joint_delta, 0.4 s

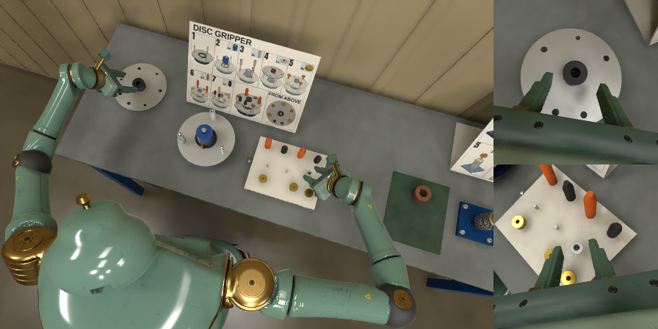R joints 88 95 -104 113 -84 46 -55, 406 -405 950, 40 43 -80, 72 -70 -1, 38. L joints 59 35 -42 65 -131 77 -55, 660 270 935, 43 -41 -81, -70 -71 -2, 65. Torso joints 350. Base. Camera 106 -219 2007, 28 3 -96, 13 -99 1

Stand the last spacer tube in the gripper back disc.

R473463480482497440527500 B500500500
